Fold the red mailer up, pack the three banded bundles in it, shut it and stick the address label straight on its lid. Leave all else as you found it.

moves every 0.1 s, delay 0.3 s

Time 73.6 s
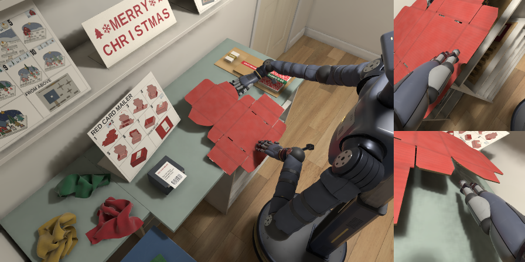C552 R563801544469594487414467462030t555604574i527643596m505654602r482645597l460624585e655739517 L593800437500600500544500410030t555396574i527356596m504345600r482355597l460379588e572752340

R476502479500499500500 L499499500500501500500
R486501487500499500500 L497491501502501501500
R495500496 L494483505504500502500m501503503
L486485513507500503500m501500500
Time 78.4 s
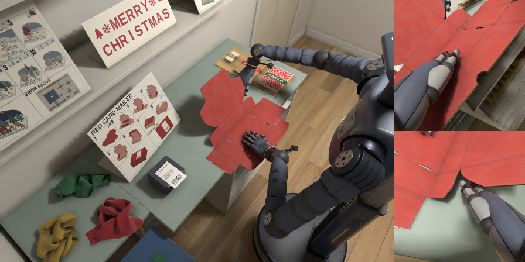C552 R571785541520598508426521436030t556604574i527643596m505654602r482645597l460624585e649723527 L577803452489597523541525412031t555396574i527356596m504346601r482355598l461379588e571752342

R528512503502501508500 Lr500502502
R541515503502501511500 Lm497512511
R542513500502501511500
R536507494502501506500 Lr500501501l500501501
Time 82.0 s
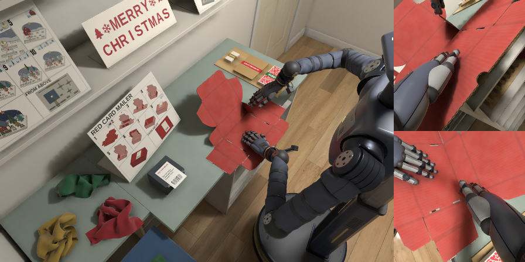C552 R594768499528596499404528504030t556604574i527644597m504653602r482645597l460624585e678722530 L577803452489597523541525412029t555396574i527357597m504347602r483356599l461379588e571752342

R485493494499489509500 Li500500499r500499497
R489495496499491507500 Lr499499497
R494498499 Li500501500r499498495
Lm498513512r499497494
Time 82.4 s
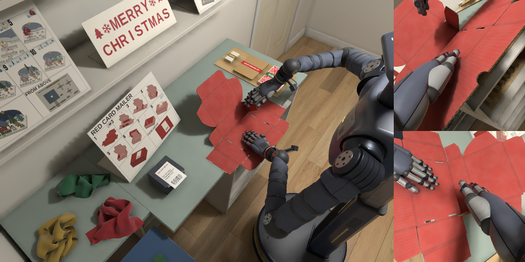C552 R588765497515599502402515486030t556604574i527644597m504653602r482645597l460624585e677722530 L576803452489597523541526412030t555396574i527356597m504347602r483356599l461379588e571752342

Li500500501r499496492
Lr501500500
Rt503498501i500498502m500500501 Lr501502504l500501501
Rt519481512i499490511m500494507r500491509l500499501 Lm498514513r501502504l499498497
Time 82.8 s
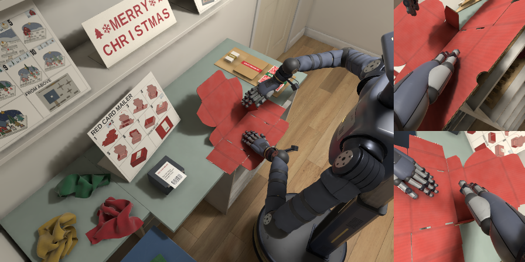C552 R585764496509600502403509478030t556604574i527644597m504653602r482645597l460624585e677722530 L577803452489597523541525412030t555396574i527357597m504346602r482354596l461379588e571752342

Rt521453530i498478520m501480516r502452523l502479515 Li500500499r500502503
Rt501424544i498469523m502463521r506409505l511437515
Rt457409541i498476516m502462517r507408466l517420485 Li500499499
Rt442427522i499482509m501475508r505443447l514439462 Li500500501
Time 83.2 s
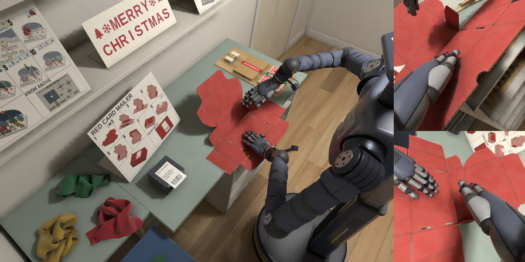C552 R585764496509600502403509479031t560600576i526641600m504653603r482644599l460623585e677722530 L577803452489597523541525412030t555396574i527356597m504346601r483354596l461380589e571752342

Rt457458506m500487502l511475460
Rt481479497r501498485 Li500501500m498514514
Rt491491498l502500494 Li500499499
Rl501500498 Li500501500
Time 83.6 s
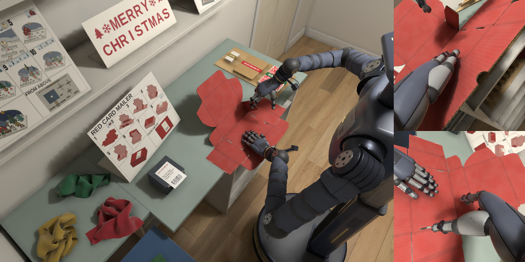C552 R585764496509600502403509479088t540508626i524611622m506612625r489542581l474542580e677722530 L577803452489597523541525412031t555396574i527355595m504346601r482355597l460379588e571752342

Rt495500500i500501500m500499500 Li500500499
R496502497500495501500t498510501i500492500m500490500 L504497492494499497500i500499499
R491505492501487503500t499514501i500489500m500487500 L512480484493500496500i501500500
R488506488502483504500t500514501i500488500m500487500 L522477473493503496500i500501501m498513512e491489486
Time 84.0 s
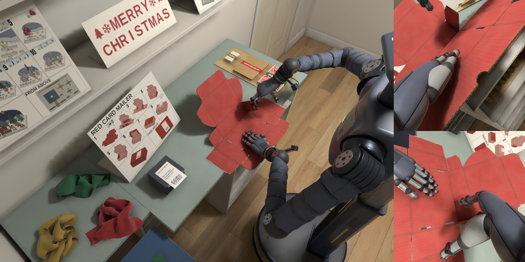C552 R585764496509600502403509479096t517487623i524603625m506607625r490540566l479539560e677722530 L577803452489597523541525412030t555396574i527356597m504346602r482355597l460379588e571752342

R488506486502482504500i500489500m500488501 L531487463496505498500m500509507e498490475
R488506485502481504500t500504499i500488500m500488500 L535495458498507499500m501494494
R489506486502481505500t500502498m500489500 L537498457499508499500m502489490l500501501
R489509487502482505500t499508500i500496500m500495500 L537499458499507500500l500498497
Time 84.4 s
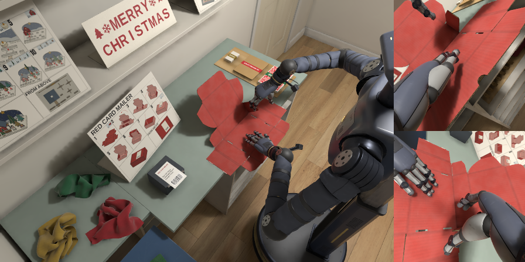C552 R581766493505600505407506464079t515499625i524592625m506595625r490540566l479539560e675724529 L582797446492598518540519410023t555396574i527356597m502359614r482355597l460379588e569749338

R489514489502483504500t500501500m500499500 L537500458499507500500m501492492
R490526490501485504500t500513500i500493500m500494499r500500498l500501498 L529507467500506500500e511489472
R491540490501487503500t500502500i500499500m500498500r500501500l500501500 L519519480501504500500m500497496e509494483
R494544493501490502500t500503500 L510530491502502500500e511502492
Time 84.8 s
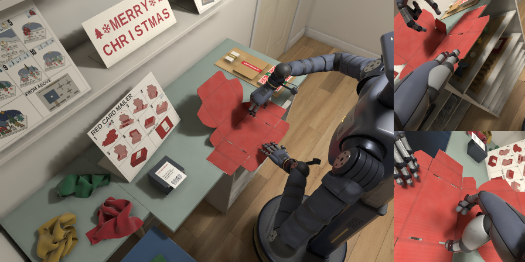C552 R576769487496600508420502439060t515506625i524581625m506582625r490540566l479539560e669726528 L597796428494598517531518407027t555396574i527357597m504351607r482355597l461381590e573746323

R496537496501493502500t500500499r500500501l500500501 L504537498503501500500e513507497
R498527498 L497530508504499501500e510510505
R500520499500499501500t500501500 L490517519503496501500
R500512500 L486505526502494501500
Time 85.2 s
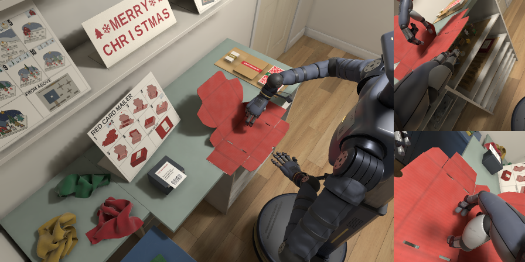C552 R572783483491599509434500425052t515513625i524579626m506579625r490541566l479539559e665732524 L606803418495598519525520405029t555396574i527357597m504347602r482355597l461379588e579744314

R502511502 L485498528502493500500
L489486522500493499500
Ri501503500 L497473511497494499500
Ri501504501 L499465505494496498500e490501511
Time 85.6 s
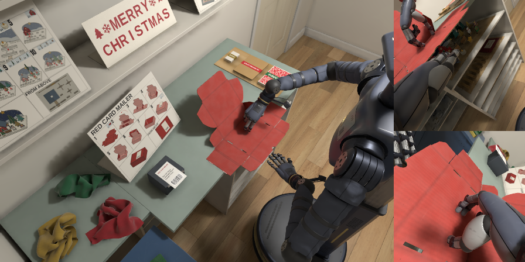C552 R571790482488599508437498423051t515513624i523578625m506580625r490540566l478539560e665735522 L603811424493597523529524407029t555396574i527357597m504347602r482355597l461379588e582749319

L497462505492498497500m500501501e484499516
Ri501504501 L490462509491500497500r499497497e480498521
Ri502505501 L485465513491500497500r499496496e478498527
R501512502 L480471517490500496500m500500501r499495495
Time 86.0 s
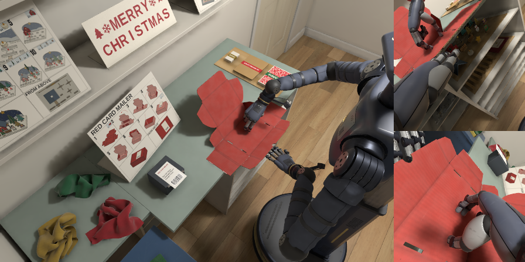C552 R571790482488599509436499423051t515514624i523578625m506580625r490540566l478539560e665735522 L601802430493598518537520409029t555396574i527357597m504347602r483358600l461379588e580751325

Ri502506501 L475477521490501496500r499493492
L475485521492501497500m500498498r498492490
Ri502507500 L479493518495500499500m500497496r498491489
L482500513496500499500r498493492l500501501
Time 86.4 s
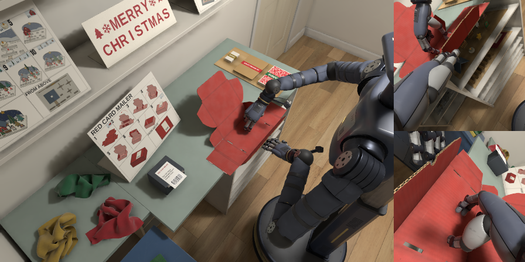C552 R571790482487599508436498423050t515514624i523578625m506580625r490540566l478539560e665735522 L597789433499600504539504408028t555396574i527357597m504350605r483360604l461379588e572750336

Rt500499500i502507500 L485503511496500499500m500496495r497495494l499498497
Ri502507501 L488503508r498498497
L493502505499499499500m498495495r500502502
Ri502508501 Lm497496496r501503504
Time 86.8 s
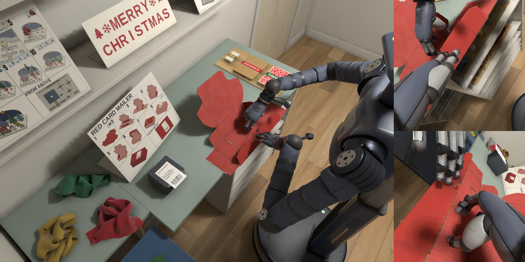C552 R571790483488599508436499423050t515514624i524579625m506580625r490540566l478539560e665735522 L589785440502600494538494408028t555396574i527357597m505349604r483353595l461379588e566749346

Rt499499500 Lr501503504
L504499495m497498498
Ri502509500 L515494486m497499498
L520491478496502499500m497499498r500502503l500498497e501499492
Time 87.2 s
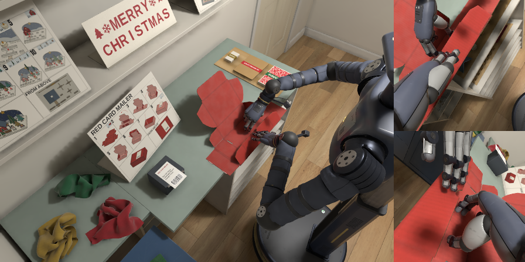C552 R571790483487599508436498423050t516514624i524579625m506580625r490540566l478539560e665735522 L587785441503600493538492408030t555396574i527357597m506345600r482353594l460379588e565748348

L518493472493504497500m500500499r500502503e497496490
Rt499498501i501509501 L509495468490505496500m501503504r500501501
L500495466488507496500m499506508r500500499
Rt499497501 L487495466487507496500m496508510r500498497
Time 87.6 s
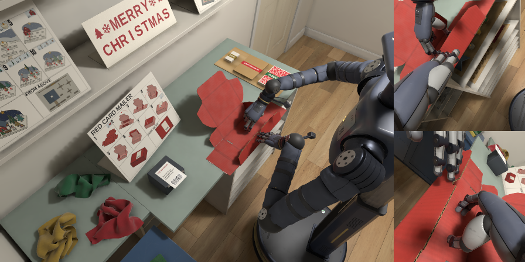C552 R571790483488599508436498423050t516514624i524579625m506580625r490540566l478539560e665735522 L593782436503600491537491408032t555396574i527357597m503342596r482354597l460379588e566749346

L477498467489507497500m494507509r500498497
Rt499496500 L472498470491507497500m499501502
Ri502509500 L471498472492507497500m500499499
Rt498496500 L470498472492507498500
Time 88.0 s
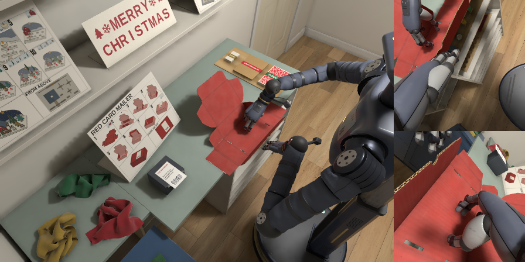C552 R571790483488599508436498423050t515515625i523580626m506580625r490540566l478539560e665735522 L594780421506597476527476407030t555396574i527357597m505346601r483357601l461380588e562744339

Ri502510500 L470499472493508499500
L477499479495506499500
Rt498495500 L488500491
hold
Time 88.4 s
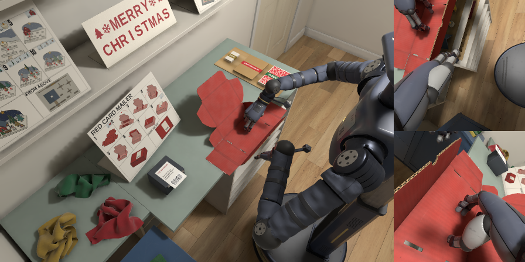C552 R571790483488599508436498423050t515514624i524580625m506580625r490540566l478539560e665735522 L582778408506593464516464408029t555396574i527357597m504347603r483358601l461380588e557733327

hold
hold
Ri502510500
hold
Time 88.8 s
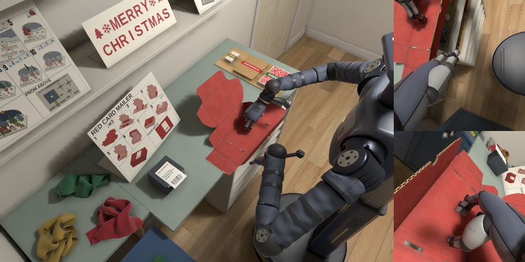C552 R571790482488599508436498423051t515514624i523580625m506580625r490540566l478539560e665735522 L577778402504592460510460409029t555396574i527357597m504347602r483358601l461379588e556727321

Rt498495501 L498501502
hold
Rt498494501 L498501502
hold
Rt500498500i500504501m500499500
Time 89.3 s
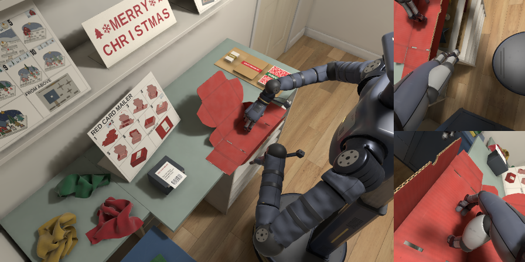C552 R571790482488599508436498423052t515514624i524582625m506580625r490540566l478539560e665735522 L577778402504592460511460409029t555396574i527357597m504347602r483358601l461379588e556728322

Rt500506499i500498500m500497499r500500499l500500499 L495501500498501499500
Rt501512498i499494500m500494499r500500497l501500497 L481504495493507499500
Rt501515498i499492500m500494499 L467505492489511499500
Rt501513499m500497500r500500497 L462501498488511499500
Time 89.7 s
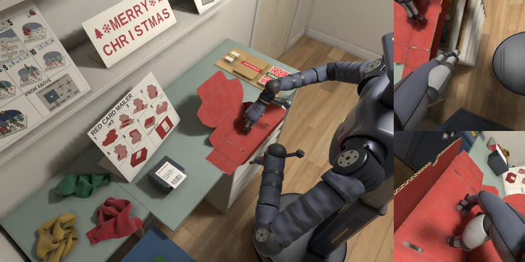C552 R571790482488599508436499423053t515513625i524584625m506580625r490540566l478539560e664735522 L576778402504592460510460409029t555396574i527357597m504347602r483358601l461379588e556728322

Rt502505500m500501500r500500497l501500497 L464495509488509498500
Rt501497501i500494500 L466490521490509496500l500501501
Rt501495501i500496500m500503501r500500497 L467487529493511494500l499498497e482493541
Rt501493501i500497500m500503501r500501498l500501499 L469487534495513493500
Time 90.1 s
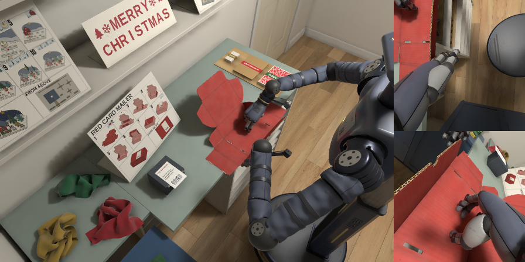C552 R571790482487599507437497423038t515525623i523582625m506574624r490540563l479539557e665735522 L563779400499584446497446416029t555396574i527357597m504347602r483358601l461379588e552725326

Rt501492501 L474489537495513493500
Rm500502500r499501501l500500501 L483492541496513493500
Rt500492501i500498500r499500502 L492494544497512493500m499499499
Rr500500503l500499502 L505497541498509494500
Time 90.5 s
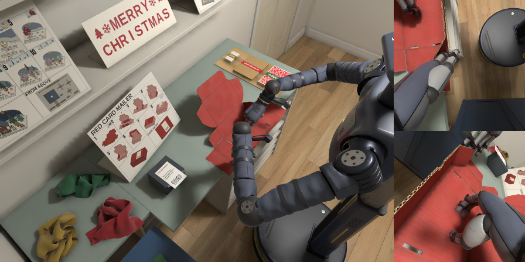C552 R570790481487599507437497423040t515524623i523581625m506577625r491540560l479540554e665735522 L550773411497578438478439424029t555396574i527357597m505347603r483358601l460380588e545723343

Rt500491501i500499500m500501500l500500502 L515500534498506496500l500498497
Rr500500502 L519504522499503498500
L518505512500501499500i501498498
Rl500500501 L517506507500500499500i501498498
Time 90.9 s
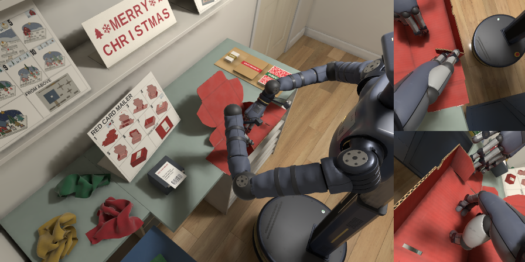C552 R570790481487599507437498423041t515524623i524581625m506579625r490541562l479539556e664735522 L549771428494576435460438432029t555396574i526359599m504346602r483358601l460379588e543722364

Rr500500501 L516506506i501498498
L509504504
L499500500
L481495492501501501500
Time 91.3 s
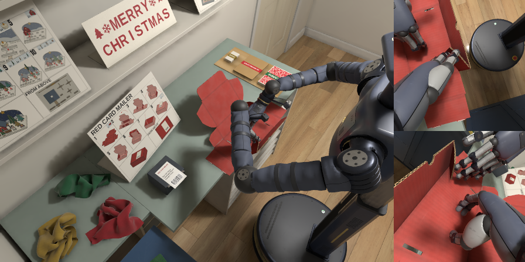C552 R570790481487599508437498423042t515524623i523581625m506579625r490540563l479540557e664735522 L557773433494575434458439433030t555396574i526356597m504346602r483358601l461380588e545724371

L466492483502503503500
Rl501500501 L459496475506504503500
Rr500500501 L458503470510505501500i500501501
L458508466513505501500
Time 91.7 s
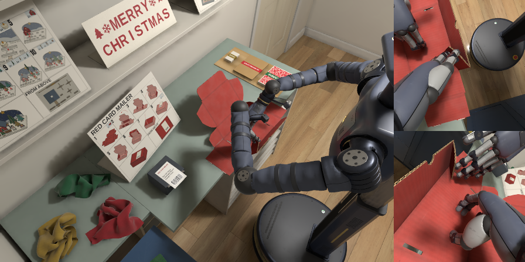C552 R570790482487599507437497423042t515524623i524582625m506579625r490541564l478540558e664735522 L554772431492576435458439433030t555396574i527355596m504346602r483358601l461380588e545724370

L458509468514505501500e501493450
L459510478513504501500
L460512491511502500500
L461514508509500499500
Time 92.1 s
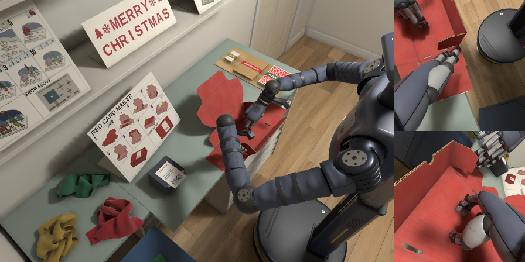C552 R570790482487599507437498423042t515523623i523581625m506579625r490541565l479540559e664735522 L536773417486585449455449427030t555396574i527356597m504346602r483358601l461380588e543721352

L462515520507498499500
L463515525507498499500
L463515526507498500500
L463515526507497500500
